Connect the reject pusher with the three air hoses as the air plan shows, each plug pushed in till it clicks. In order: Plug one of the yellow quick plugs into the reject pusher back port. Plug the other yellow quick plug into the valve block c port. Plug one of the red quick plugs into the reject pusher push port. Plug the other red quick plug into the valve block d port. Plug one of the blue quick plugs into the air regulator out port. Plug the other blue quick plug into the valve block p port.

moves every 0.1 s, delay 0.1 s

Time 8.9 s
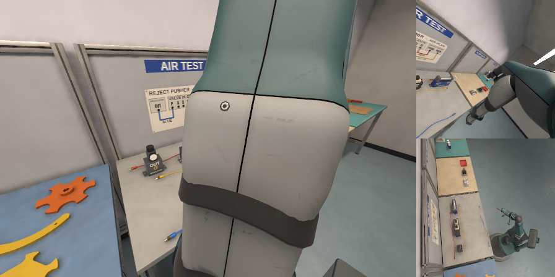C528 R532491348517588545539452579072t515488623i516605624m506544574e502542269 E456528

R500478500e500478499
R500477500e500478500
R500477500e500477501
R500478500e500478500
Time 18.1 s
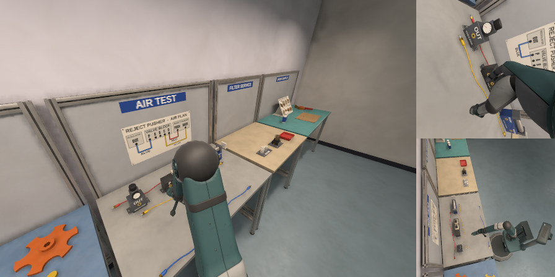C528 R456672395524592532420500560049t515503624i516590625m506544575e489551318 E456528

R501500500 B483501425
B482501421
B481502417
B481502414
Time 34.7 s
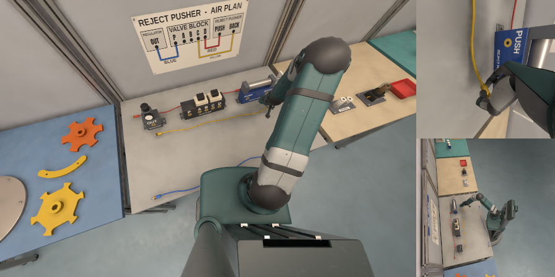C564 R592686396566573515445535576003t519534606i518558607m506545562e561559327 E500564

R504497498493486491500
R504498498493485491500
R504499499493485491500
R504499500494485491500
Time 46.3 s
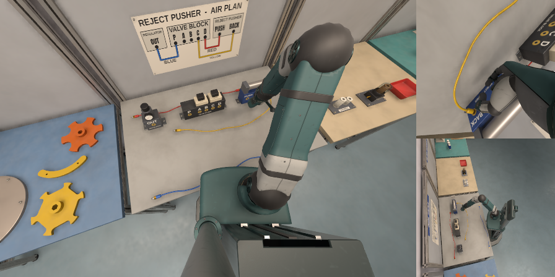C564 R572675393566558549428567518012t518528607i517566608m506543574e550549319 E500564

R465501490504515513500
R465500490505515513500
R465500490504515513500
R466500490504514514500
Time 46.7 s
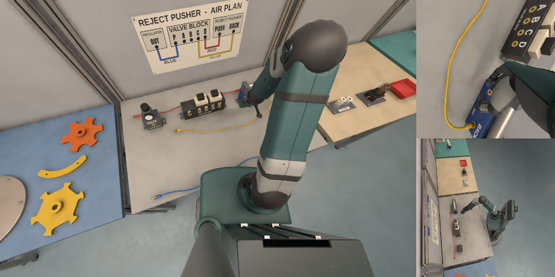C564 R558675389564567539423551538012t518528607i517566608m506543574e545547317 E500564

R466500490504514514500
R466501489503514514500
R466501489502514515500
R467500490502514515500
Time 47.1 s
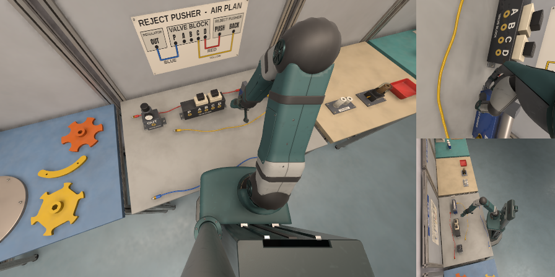C564 R547676385558576531424536553012t518528607i517566608m506543574e540545315 E500564

R467500490503514515500
R467500490502513515500
R467501489501513516500
R467501489501513516500
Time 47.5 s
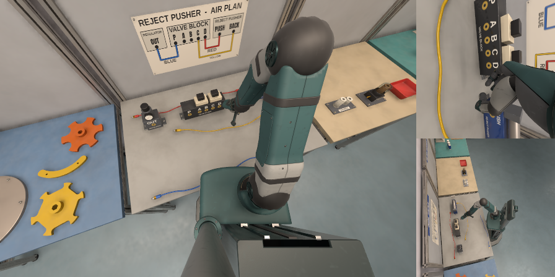C564 R532676380544587523431516570012t518528607i517566608m506543574e535544313 E500564

R468501489501513516500
R468500489500512516500
R468500489500512516500
R468500489500512517500
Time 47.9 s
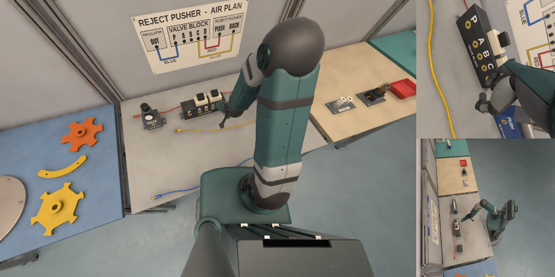C564 R519677375527595517443502582012t518528607i517566608m506543574e531544312 E500564

R469501489499512517500
R469502488498511517500
R469502489498511517500
R469501489498511517500
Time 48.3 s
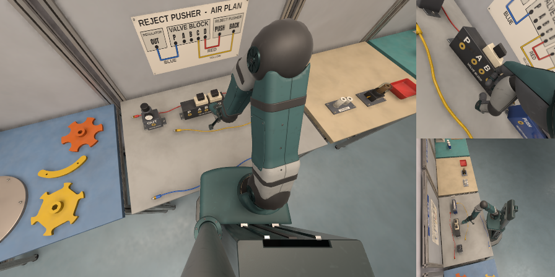C564 R506677371507599513459491591012t518528607i517566608m506543574e527544311 E500564

R469502489497511517500
R469502488496511517500
R470503489496510517500
R471504489496510517500
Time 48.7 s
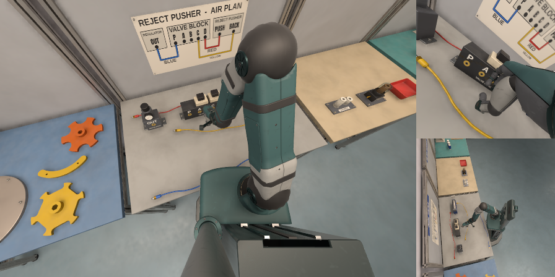C564 R493678366484598509476488596012t518528607i517566608m506543574e522545312 E500564

R472507488495510517500
R473508489495510517500
R474511489495510517500
R476513489494510517500
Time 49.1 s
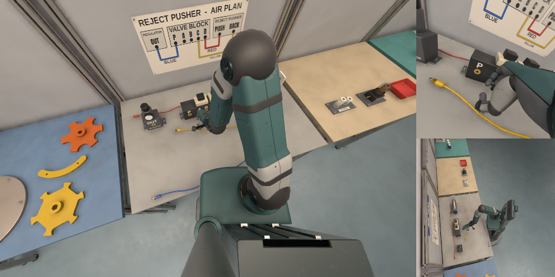C564 R481680362463593506493490599012t518528607i517566608m506543574e515549314 E500564

R479514490494509516500
R483513492495508513500
R488510494497506510500
R492507496498504507500
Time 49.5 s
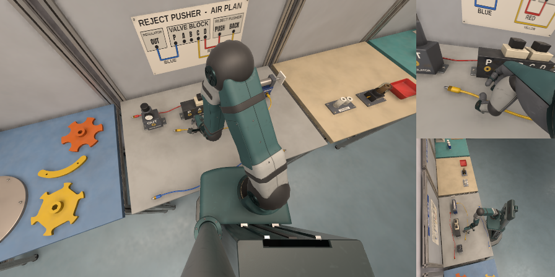C564 R472685358445584505507498600012t518528607i517566608m506543574e508556318 E500564

R495505497498502504500
hold
hold
hold
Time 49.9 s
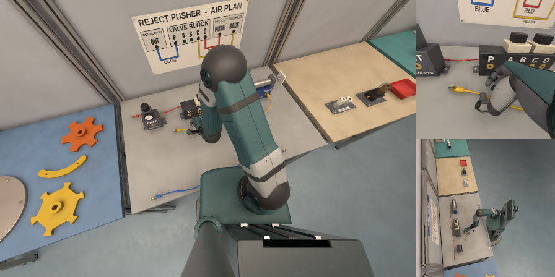C564 R470687358441581505509500600012t518528607i517566608m506543574e505559320 E500564

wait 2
R486505502500498501500
R473510503500495501500
R471512504500495500500
R478511503500496500500
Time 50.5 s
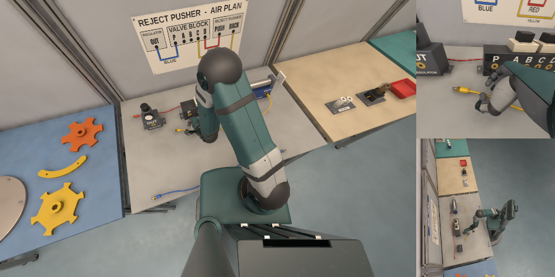C564 R465689358441580504506500600012t518528607i517566608m506543574e502561320 E500564

R487511501
R493512500501499501500
R497510500
R499507501
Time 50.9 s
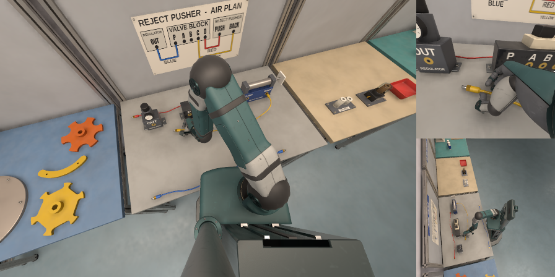C564 R459694359440580501503500600012t518528607i517566608m506543574e498566322 E500564

R501504500
hold
Rm500501501
hold
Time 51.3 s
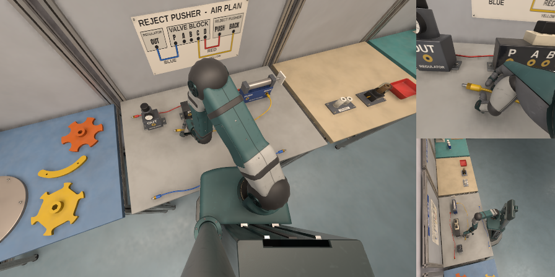C564 R459696359440580502503499600011t518528606i517565608m506543574e497568323 E500564

Rt499505500i500495500
hold
Ri501495500
Ri501495500
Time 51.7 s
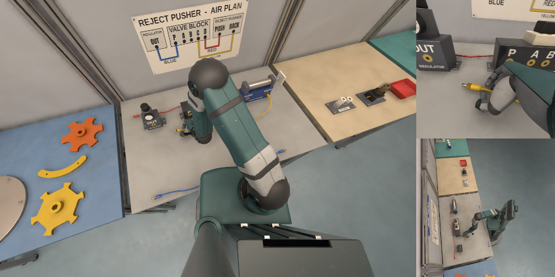C564 R459696359440580502503499600007t518531606i518562608m507544574e497568323 E500564

Ri501495500
Rt499502500i500495500
Rt499503500i500495500
Rt499504500i500495500
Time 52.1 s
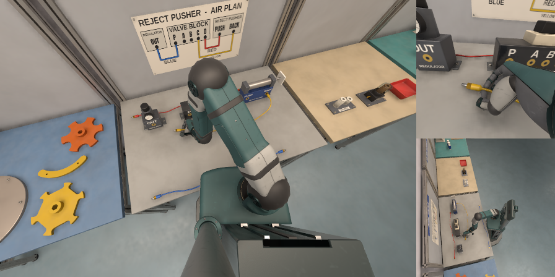C564 R459696359440580502503500600002t518533606i519557608m507544574e497568323 E500564

Ri501495500
Rt500503500i501495499
Rt500504500i501495499
Rt500503498i501496498m500500499
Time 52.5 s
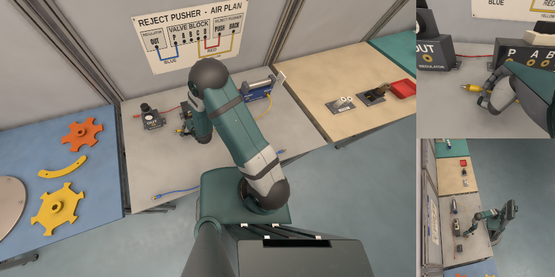C564 R459696359440580502503500600000t518536607i519553609m507544574e497568323 E500564

Rt501510494i502490493m500500497
Rt501516490i503484489
Rt501518489i503483488m500500497
R500501500i504484489m500500497
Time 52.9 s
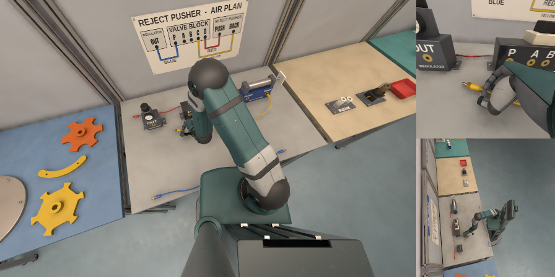C564 R459696359440580502503500600000t518536606i519551608m507544572e497568323 E500564

Rm500500497
Rm500500497
Rm500500497
R500500500m500500497
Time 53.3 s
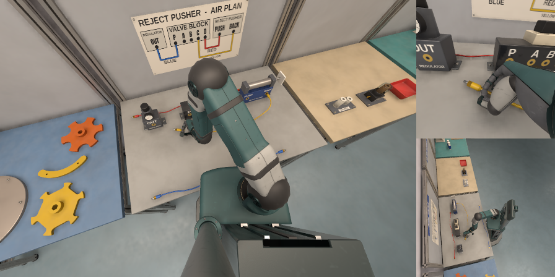C564 R459696359440580502503500600000t518537606i519551608m507544568e497568323 E500564

R500497500m500500497
R500493499m500500497
R501488499t501514492i503487491m500500497
R503484498t500510495i502491494
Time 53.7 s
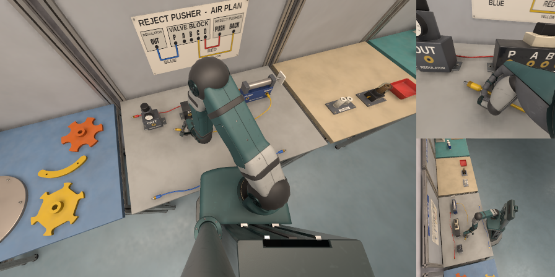C564 R459694359440580502502500600000t518537606i519551608m507544564e498567322 E500564

R509481496497504502500t500509496i502492495m500501498
R517481494493508503500
R525480493491512505500m500501500
R529479494490514505500t500510494i502491494
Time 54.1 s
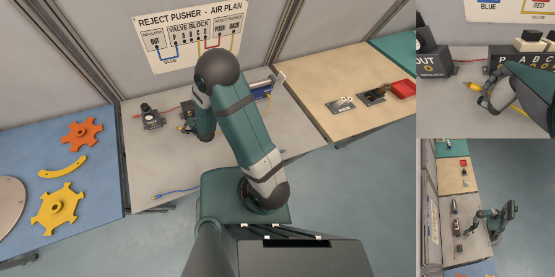C564 R463686357438578502510506599000t518536607i519551608m507545562e502559318 E500564

R530482496490515505500
R530486501490516505500t501512494i503489493
R530492505491516505500t501514493i503488492
R530495508492516505500t500512494i502490493
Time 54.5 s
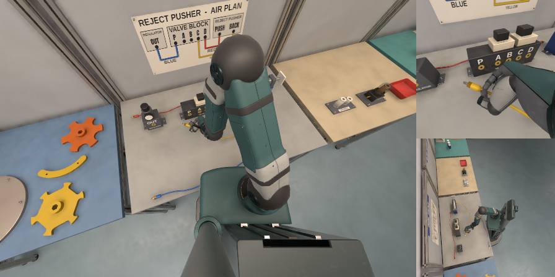C564 R475679356432573505530521593000t518536607i519551608m507545562e510551314 E500564

R530498510492517505500t500511494
R530499511492517505500t501509495i502492495
R530500513492517505500t501510495i502491494
R531501513493517504500
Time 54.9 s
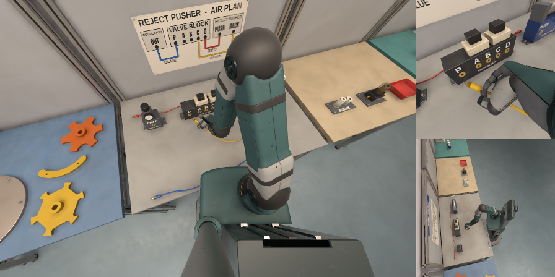C564 R487678360429569514548534581000t518536607i519552608m507546563e517548314 E500564

R531502513493517504500t501512494i503489493
R532502511493517505500t501510494i502491494
R533502506494517505500
R534503501494517505500t501509495
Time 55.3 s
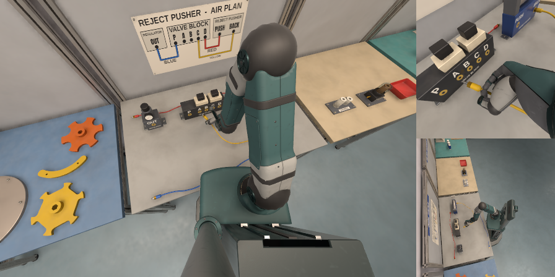C564 R499679365429566524563545563000t518536607i519551608m507546563e523547315 E500564

R529509507494517505500
R521515516493516505500
R512515521495512504500
R506511518497508503500t501511494i502490493
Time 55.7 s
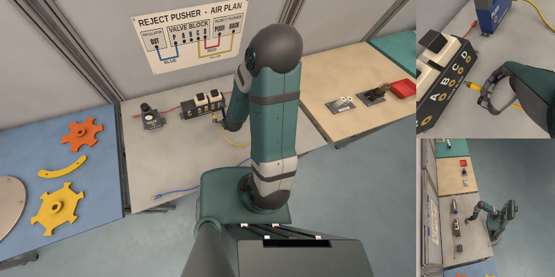C564 R508682368431564534571554545000t518536607i519551608m507546563e528549319 E500564

R504507512498505502500t501510494i502491494
R502504508t501509495
R501502505499501500500
hold
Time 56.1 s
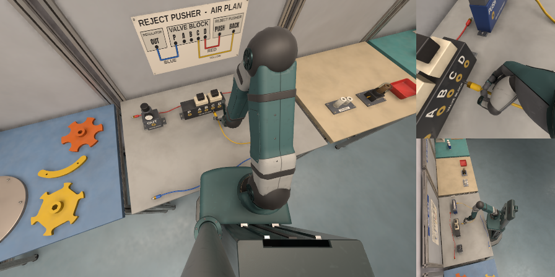C564 R509686374431563537573558537000t518536607i519551608m507546563e528552322 E500564

hold
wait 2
R500499505
R500498509500501500500
R499499509
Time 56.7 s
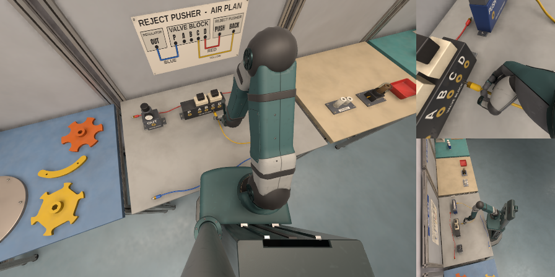C564 R509686374432563537573558537000t518536607i519551608m507546563e528552322 E500564

R499500506
R499500504
R499500505500500500500
R498500505
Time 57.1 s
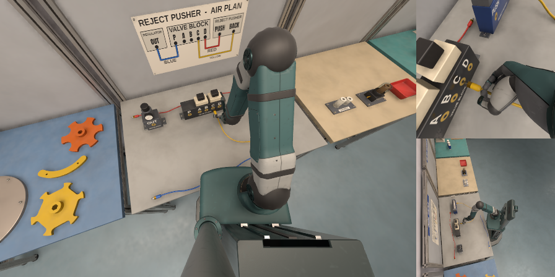C564 R509686378432563537573558536000t518536607i519551608m507546563e528552323 E500564

R498500505
R499499503
Rt501510494
Rt501512493i502489493
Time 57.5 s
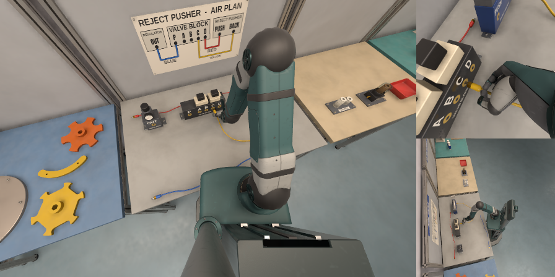C564 R508686379432563537573558536000t518536607i519551608m507546563e528553323 E500564

Rt501514493i503488492
Rt501516491i503486490
R499500504t502517489i504484488
R498500506t502518489
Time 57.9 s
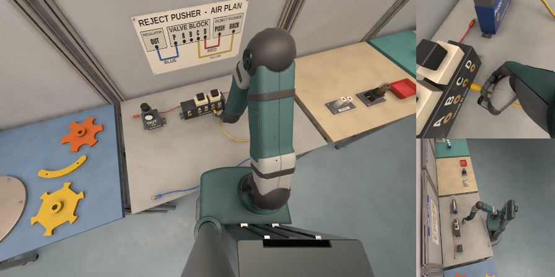C564 R508686379432563537573558536000t518537607i519551608m507546563e528553323 E500564

R497500508i504484488
R497500509
R497500509
R497499510
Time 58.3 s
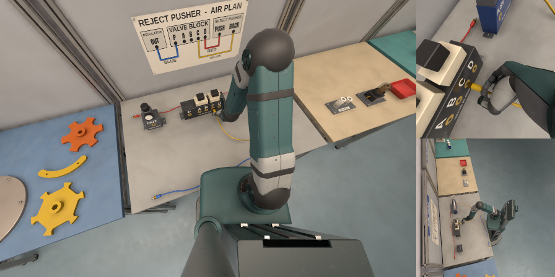C564 R508686381432563537573558536000t518537607i519551608m507546563e528553324 E500564

R497499510
hold
R499499504
R500499500
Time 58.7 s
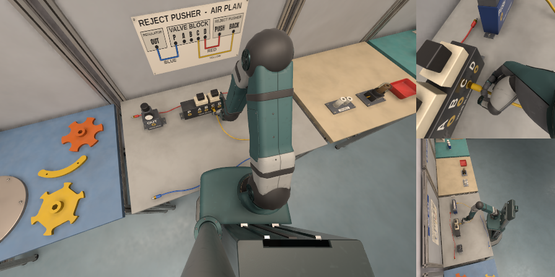C564 R507686382432563537573558536000t518537607i519551608m507546563e528554324 E500564

R501499497
R501499496
R501500497t502516490i504485489
Rt501514492i503487491
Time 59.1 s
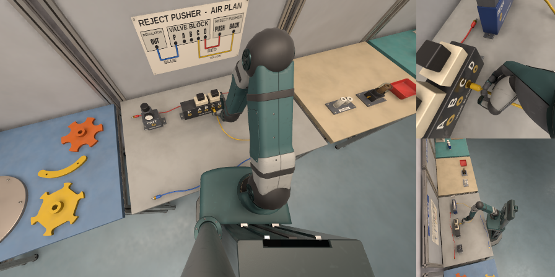C564 R508686381431563537573558536000t518537607i519551608m507546563e528553323 E500564

Rt501516491i503486490
Rt502517489i504484488
Rt502518489
Rt501513492i502489492m500500502
Rt500504497i500501497m499498507
Rt500497499i499509499m499499508
Rt499496499i498510499m500498508
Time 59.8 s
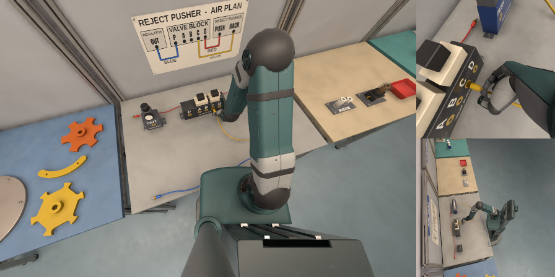C564 R508686381432563537573558536000t518537607i519553608m506544567e528553323 E500564

Rt499495500i499508501m500500505
Ri499503501
Rt500499500m500500502
R501498499t500496500i500504500m500500501
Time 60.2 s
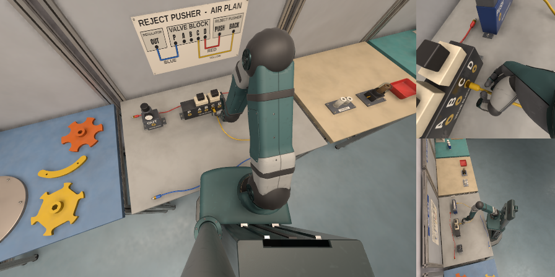C564 R508686381432563537573558536006t517532606i518562608m506544573e528553324 E500564

R507491496500501500500
R512482492501502500500i500503500
R509474485501499499500
R502470480501494497500
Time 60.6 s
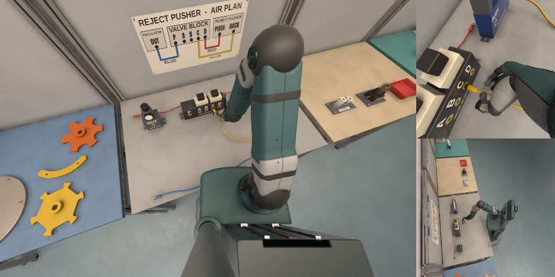C564 R511681378432563539574558536011t517529606i518566608m506543574e529550320 E500564

R492475482502489495500
R484484489503485493500t500499500i500501500
R479491494503483493500
R477493496503482492500
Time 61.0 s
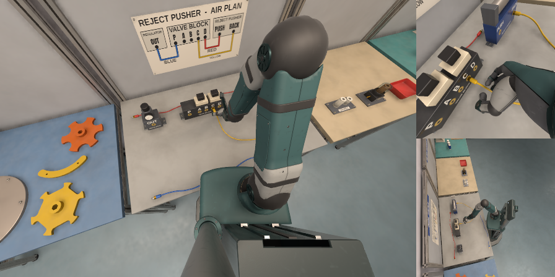C564 R507672372432567529571551549012t517528606i518566608m506543574e531542310 E500564

R477494496503482493500
R476494497503482493500
R476495498504483493500
R477495497504483493500
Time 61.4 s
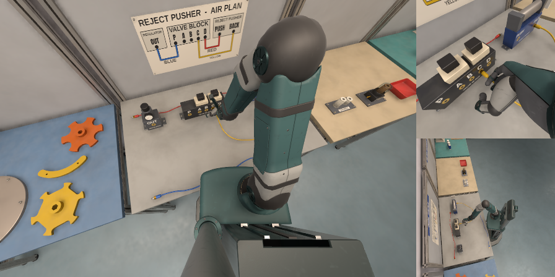C564 R498670370434573515561541568013t517528606i518567608m506543574e528541307 E500564

R477495496504483493500
R476495497504483493500
R475495497504483493500
R475495497504483493500
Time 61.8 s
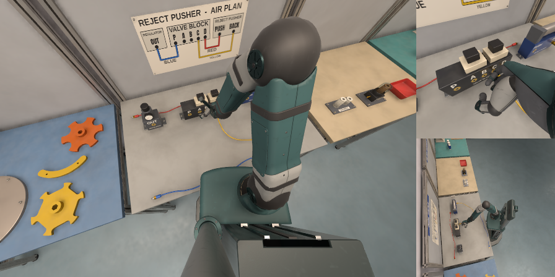C564 R490668369439579504546531583013t517528606i518567608m506543574e525540305 E500564

R476495496505483493500
R475495496505482493500
R473495500505483493500
R470495504505483493500
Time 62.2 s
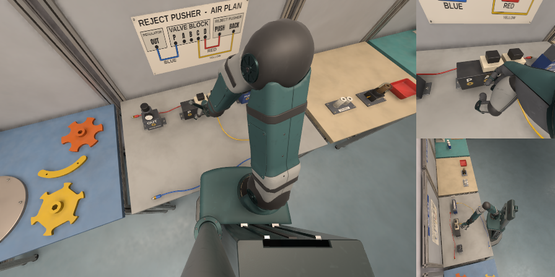C564 R480666367448585495526521594013t517528606i518567608m506543574e522540303 E500564

R467495510505483494500
R466495514506483493500
R465495517506483493500
R464495518506484493500
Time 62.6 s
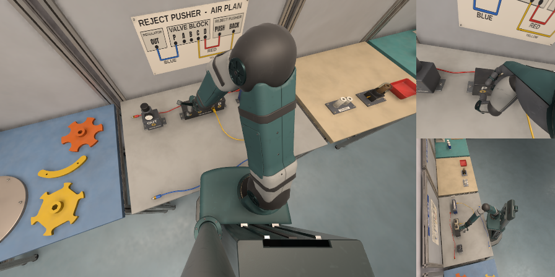C564 R468665372458590491504512599013t517528606i518567608m506543574e518542305 E500564

R463495519506484494500
R462497520507484493500
R462504523507484493500
R463513525507485494500
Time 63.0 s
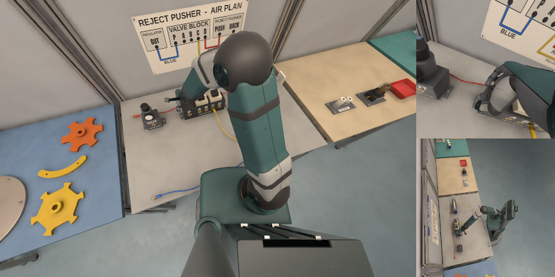C564 R455663379468594490485505599013t517528606i518567608m506543574e512547309 E500564

R469527526505489495500
R478538525503494497500
R487539520
R494533515
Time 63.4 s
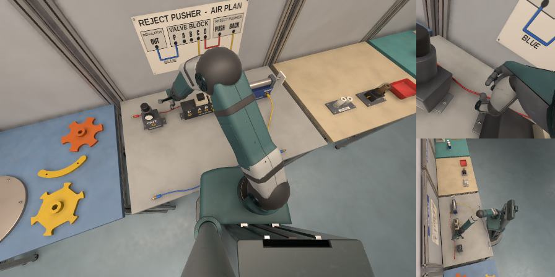C564 R443673390478597492469501595013t517528606i518567608m506543574e503559318 E500564

R498524510501501501500
R499516506
R500508504
hold
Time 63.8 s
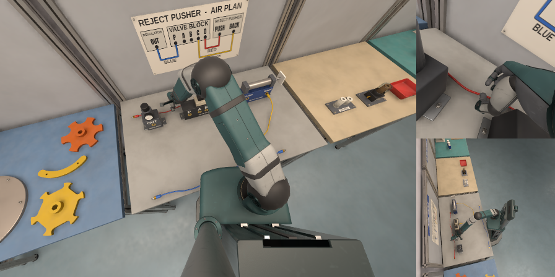C564 R441684394478597493469500595013t517528606i518567608m506543574e499568324 E500564

R501501500
hold
hold
hold
